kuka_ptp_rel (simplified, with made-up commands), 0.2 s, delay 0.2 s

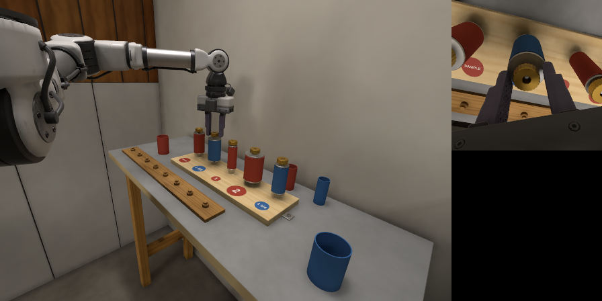R joints -47 103 88 99 76 90 -55, 751 -35 135, 0 0 -100, 4 -100 0, 35. Torso joints 587. Base. Camera 137 -335 327, 86 36 -35, 40 -92 4

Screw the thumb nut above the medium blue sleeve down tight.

GRIP(22.1)
